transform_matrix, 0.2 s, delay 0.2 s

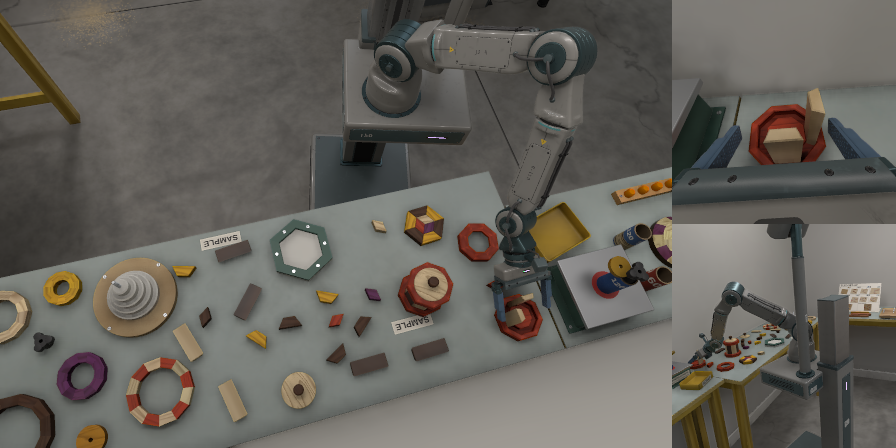R 652 295 50, 79 23 -57, 28 -96 0, 110. Base. Camera 857 -223 1097, -37 6 -93, 0 100 6
matrix: 0.551 0.276 0.787 0.652 0.160 -0.961 0.225 0.295 0.819 0.002 -0.574 0.050; gripper: 0.110
base: 0.000 0.000 0.000

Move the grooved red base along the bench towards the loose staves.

matrix: 0.545 0.268 0.794 0.660 0.154 -0.963 0.219 0.296 0.824 0.003 -0.566 0.030
